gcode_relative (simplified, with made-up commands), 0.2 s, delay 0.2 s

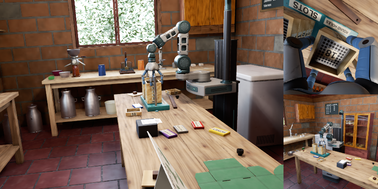R 462 -47 203, 0 0 -100, 47 88 0, 119, tips 0 -68 157, 69 0 158, 0 70 158, -69 0 158. Base. Camera 1103 1839 567, -27 -94 -22, -96 29 -5

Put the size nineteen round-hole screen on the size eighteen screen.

G91 G1 X-5.5 Y-7.5 Z18.2 A0.0 B0.0 C0.6 S146.3
M100 (thumb) 0.0 -2.0 0.1
M100 (index) 2.0 0.0 0.1
M100 (middle) 0.0 0.5 0.1
M100 (ring) -0.2 0.0 0.1
